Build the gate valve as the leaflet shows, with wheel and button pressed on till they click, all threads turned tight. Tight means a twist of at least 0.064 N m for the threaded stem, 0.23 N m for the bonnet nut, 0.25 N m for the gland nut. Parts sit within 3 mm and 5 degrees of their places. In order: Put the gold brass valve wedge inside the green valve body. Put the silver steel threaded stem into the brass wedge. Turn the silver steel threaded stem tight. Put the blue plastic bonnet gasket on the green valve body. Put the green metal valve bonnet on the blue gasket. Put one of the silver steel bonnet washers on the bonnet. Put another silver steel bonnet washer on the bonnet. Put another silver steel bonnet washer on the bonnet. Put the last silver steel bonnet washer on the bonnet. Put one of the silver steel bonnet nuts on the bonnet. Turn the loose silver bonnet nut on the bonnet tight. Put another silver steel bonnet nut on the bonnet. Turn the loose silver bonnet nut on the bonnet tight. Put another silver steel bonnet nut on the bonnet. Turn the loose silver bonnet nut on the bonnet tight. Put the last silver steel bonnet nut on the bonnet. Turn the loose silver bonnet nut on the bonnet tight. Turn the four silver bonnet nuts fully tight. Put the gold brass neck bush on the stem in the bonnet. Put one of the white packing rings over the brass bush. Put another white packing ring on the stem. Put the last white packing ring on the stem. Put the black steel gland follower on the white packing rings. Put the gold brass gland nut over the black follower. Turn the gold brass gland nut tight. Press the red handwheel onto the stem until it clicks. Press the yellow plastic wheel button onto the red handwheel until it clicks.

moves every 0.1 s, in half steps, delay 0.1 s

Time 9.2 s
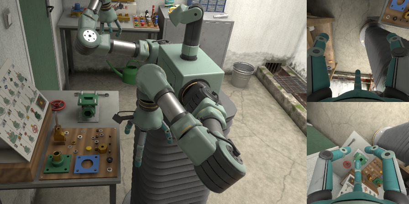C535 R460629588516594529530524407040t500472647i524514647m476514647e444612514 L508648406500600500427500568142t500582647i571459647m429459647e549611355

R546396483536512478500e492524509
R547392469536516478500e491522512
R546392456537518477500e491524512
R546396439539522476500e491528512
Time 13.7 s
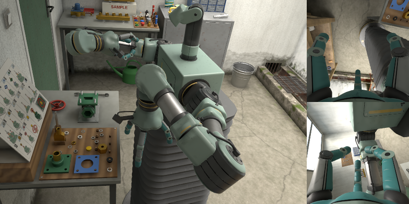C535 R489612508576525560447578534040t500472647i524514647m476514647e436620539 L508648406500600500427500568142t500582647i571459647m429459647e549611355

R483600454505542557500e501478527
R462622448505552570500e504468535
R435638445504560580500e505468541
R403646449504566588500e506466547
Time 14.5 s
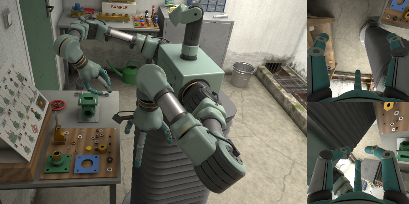C535 R460657491551585515443520579040t500472647i524514647m476514647e438611551 L508648406500600500427500568142t500582647i571459647m429459647e549611355

R335564517496552574500e513472548
R354542525494544563500e512476537
R381526526494534550500e509486532
R413514521494524538500e507488521
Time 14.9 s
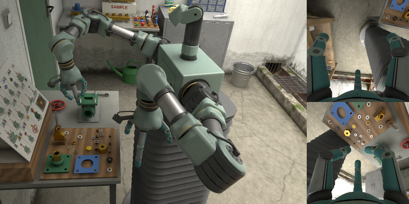C535 R430669493513599503466502594040t500472647i524514647m476514647e440606559 L508648406500600500427500568142t500582647i571459647m429459647e549611355

R449506515497512523500
R478500510
hold
R501498502499500503500
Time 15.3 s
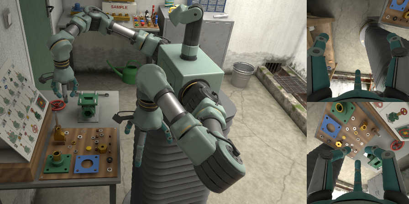C535 R421670496501600500473500596040t500472647i524514647m476514647e441604563 L508648406500600500427500568142t500582647i571459647m429459647e549611355

hold
hold
R492522502
R481550499
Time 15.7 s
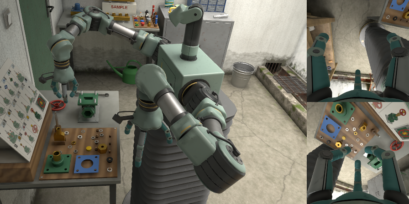C535 R420671496499600500474500596040t500472647i524514647m476514647e441605563 L508648406500600500427500568142t500582647i571459647m429459647e549611355

R469578499
R461590497
R460594498
R461592497
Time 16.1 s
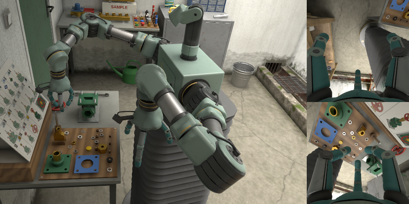C535 R414687495500600500474500596040t500472647i524514647m476514647e438615560 L507648406500600500427500568142t500582647i571459647m429459647e549611355

R469584499
R477576499
R487562501
R494550501
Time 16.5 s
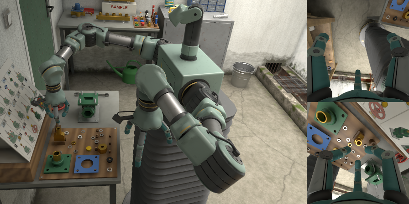C535 R409701494500600500473500596040t500472647i524514647m476514647e436624557 L508648406500600500427500568142t500582647i571459647m429459647e549611355

R498530501
hold
hold
hold
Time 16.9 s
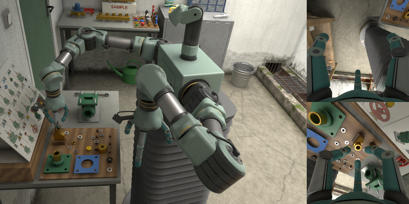C535 R408705494500600500474500596040t500472647i524514647m476514647e436627556 L508648406500600500427500568142t500582647i571459647m429459647e549611355

hold
hold
R501496502
R498496501
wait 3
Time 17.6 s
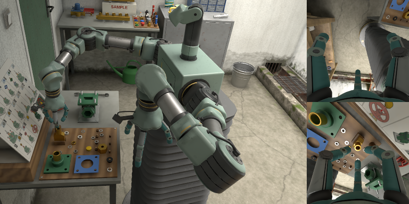C535 R408705494500600500474500596040t500472647i524514647m476514647e436627556 L508648406500600500427500568142t500582647i571459647m429459647e549611355

R504516502
R504534502
R504548502
R502546503
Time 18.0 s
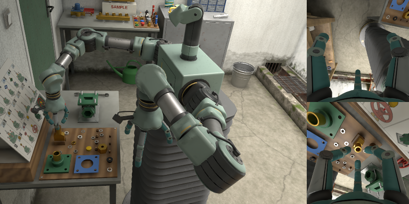C535 R408709494500600500473500596040t500472647i524514647m476514647e435628556 L508648406500600500427500568142t500582647i571459647m429459647e549611355

R502538503
R502528503
R502514503
hold
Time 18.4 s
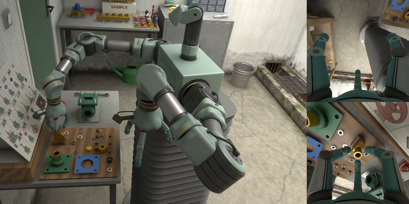C535 R408716494500600500474500596040t500472647i524514647m476514647e435634555 L508648406500600500427500568142t500582647i571459647m429459647e549611355

hold
Rt500504500i496498500m504498500
Rt500505500
Rt500505500i496498500m504498500
Rt500505500i496498500m504498500
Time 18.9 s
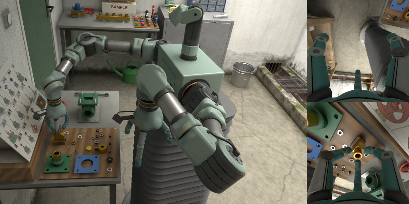C535 R408716494500600500474500596033t500476647i521512647m479512647e435634555 L508648406500600500427500568142t500582647i571459647m429459647e549611355

Rt500505500i496498500m504498500
Rt500505500i496498500m504498500
Rt500505500i496497500m504497500
Rt500505500i496497500m504497500
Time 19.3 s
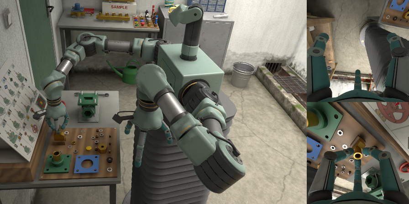C535 R408716494500600500474500596023t500481647i517510647m483510647e435634555 L508648406500600500427500568142t500582647i571459647m429459647e549611355

Rt500503500i496497500m504497500
Rt500499500i495497500m501500500
Rt500509496i489494494m511494494
Rt500518490i479489486m521488486
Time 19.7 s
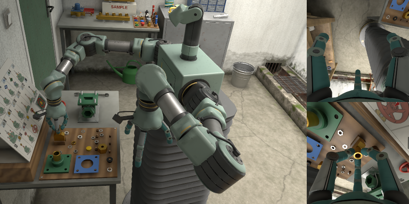C535 R408716494500600500474500596018t500483647i514508647m485509647e435634555 L508648406500600500427500568142t500582647i571459647m429459647e549611355

Rt500519490i479488485m522487486
R503490501t500517491i481489487m520488487
R504482502
R501468502
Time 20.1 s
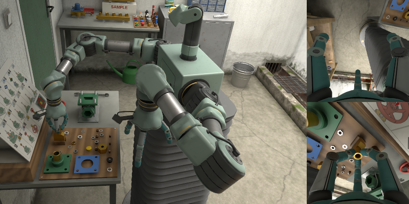C535 R408716494500600500473500596015t500485646i513508646m486508646e435633555 L507648406500600500427500568142t500582647i571459647m429459647e549611355

R501456502t500518490i479487485m522487485
R501448502t500520489i476486483m525486483
R504446502499502498500t500522487i474484480m527484480
R503460501
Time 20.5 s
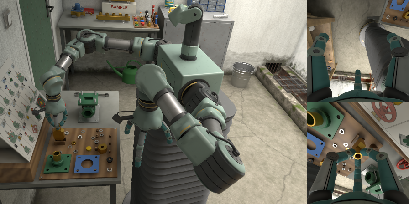C535 R408708494500600500474500597015t500485646i513508646m486508646e436629556 L508648406500600500427500568142t500582647i571459647m429459647e549611355

hold
hold
hold
R512476530500498500500
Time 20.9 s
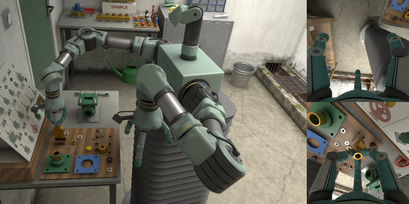C535 R408706494500600500474500597015t500485646i513508646m486508646e436627556 L508648406500600500427500568142t500582647i571459647m429459647e549611355

R522458559
R531438588501496502500
R538432600
R539428606500496500500
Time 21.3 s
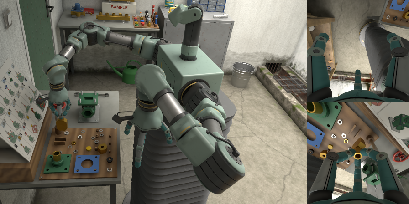C535 R412698506500600500472500596015t500485646i513508646m486508646e439621570 L508648406500600500427500568142t500582647i571459647m429459647e549611355

R539428606
R539432606499496498500
R540438608
R542448612502496499500
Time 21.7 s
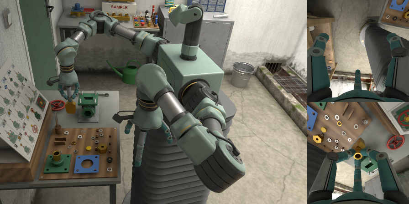C535 R418688523500600499471501596015t500485646i513508646m486508646e445616585 L508648407500600500427500568142t500582647i571459647m429459647e549611355

R544456615502496499500
R545470617
R545484617502496499500
R541504605
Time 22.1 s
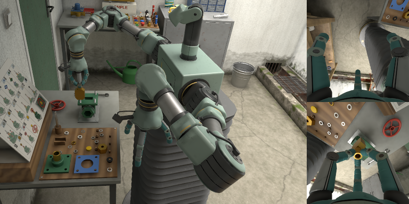C535 R426682546500600499468500595015t500485646i513508646m486508646e461614608 L508648407500600500427500568142t500582647i571459647m429459647e549611355

R533522587502496499500
R522538554
R510544526
R505530504
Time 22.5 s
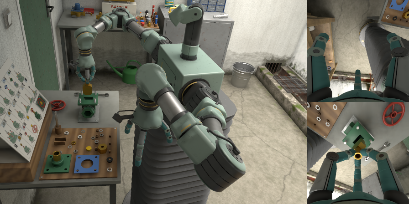C535 R431688559500600500467500594015t500485646i513508646m486508646e469620617 L508648407500600500427500568142t500582647i571459647m429459647e549611355

hold
R503498498
Ri475483480
hold
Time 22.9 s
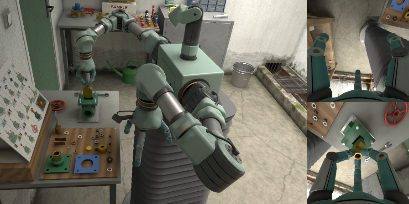C535 R430690558500600500467500594015t500485646i513508646m486508646e468621617 L507648407500600500427500568142t500582647i571459647m429459647e549611355

hold
hold
R501494497
R502494495
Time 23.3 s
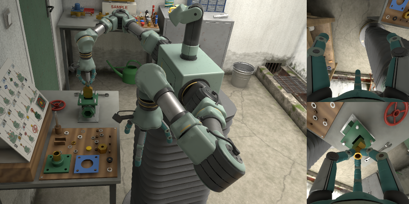C535 R430690559500600500467500594015t500485646i513507646m486508646e468621617 L507648407500600500427500568142t500582647i571459647m429459647e549611355

hold
hold
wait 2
R503496501498502501500
R503498501
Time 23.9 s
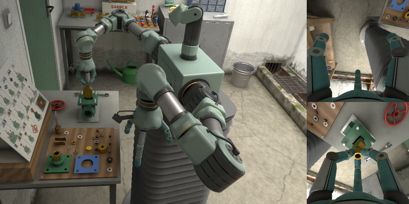C535 R430690558500600500467500594015t500485646i513507646m486508646e468621617 L507648407500600500427500568142t500582647i571459647m429459647e549611355

R504504502500502500500
R503510501
R503518501
R502522499
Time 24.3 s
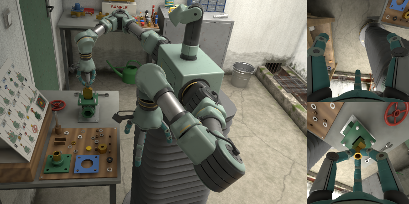C535 R430692558500600500468500595015t500485646i513507646m486508646e468622617 L507648407500600500427500568142t500582647i571459647m429459647e549611355

R503528501
R503534501
R504540500
R503540498
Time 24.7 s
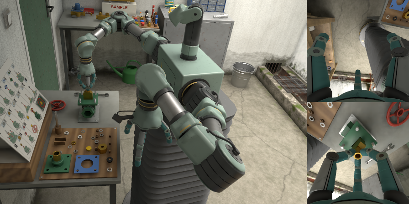C535 R430699558501600500468500595015t500485646i513507646m486508646e467624616 L507648407500600500427500568142t500582647i571459647m429459647e549611355

R502542499
R502540499
R503536501
R504528500
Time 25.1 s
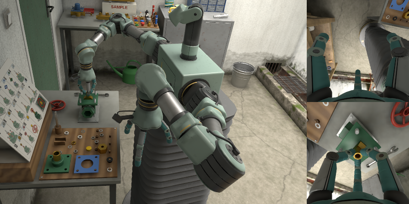C535 R430707558501600500468500595015t500485646i513507646m486508646e466627615 L507648407500600500427500568142t500582647i571459647m429459647e549611355

R503516501
hold
hold
hold
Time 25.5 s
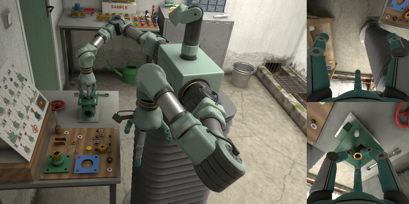C535 R431711558501600500468500595015t500485646i513507646m486508646e465629615 L507648407500600500427500568142t500582647i571459647m429459647e549611355

R502498499t500517491i481487487m521488487
Rt500506497i493495496m508495496
Rt500499500i501500500m499500500
Rt500498500i502501500m498501500
Rt500497500i502501500m497502500
